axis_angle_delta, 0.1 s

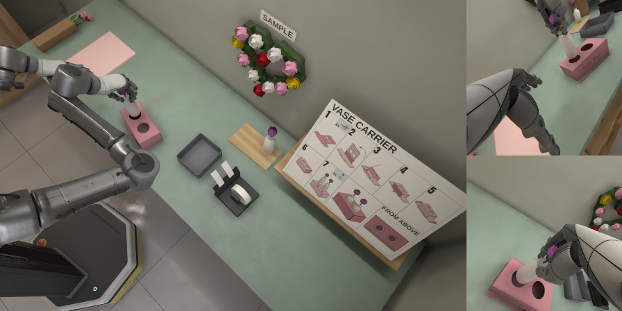R 610 -75 991, 5 -5 -100, 93 -36 7, 15, tips 16 36 134, 25 66 135, 6 67 135, -11 61 131. L 547 157 943, 8 -6 -99, -81 57 -10, 104, tips 8 19 130, 26 -127 128, 6 -132 132, -14 -129 126. Base. Camera 298 -764 1930, 33 23 -91, 57 -82 0

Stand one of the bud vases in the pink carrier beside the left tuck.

right position: 0.0 0.0 0.0; gripper: 0.1; thumb: -0.2 2.1 -0.8; index: -0.2 -1.5 -0.6; middle: 0.0 -0.9 -0.3; ring: 0.0 0.1 0.0
left gripper: 10.3; thumb: 0.0 0.0 0.0; index: 0.0 -0.2 -0.1; middle: 0.0 0.0 0.0; ring: 0.0 0.0 0.1
base: 0.0 0.0 0.0
